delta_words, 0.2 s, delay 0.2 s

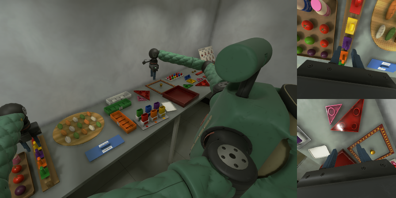R 51 514 1191, 0 100 0, -29 0 96, 60. L -558 579 455, 0 100 0, 74 0 67, 32. Base. Camera 1515, 1 54 84, 100 -2 0

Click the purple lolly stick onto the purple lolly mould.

R right 0 tipaway 0 L right 1 down 43 away 1 B500500500
